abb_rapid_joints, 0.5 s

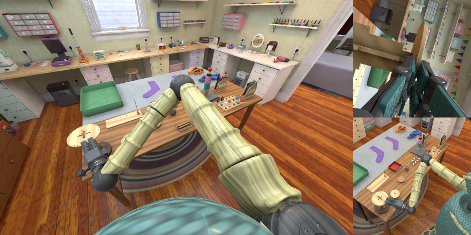R joints 97 1 62 123 -7 96 27, 594 280 180, 90 44 0, 0 0 100, 6. Torso joints 592. Base. Camera 130 -25 667, 71 -22 -67, -30 -95 0
MoveAbsJ [96.9,0.8,62.1,123.2,-6.6,96.3,27.1], vmax, fine, tool0;
g_MoveTo 5.7;
Set_torso [591.9];
Set_base [0.0,0.0,0.0];

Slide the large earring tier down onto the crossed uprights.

MoveAbsJ [96.0,0.5,61.0,122.6,-7.6,96.5,27.6], vmax, fine, tool0;
g_MoveTo 0.0;
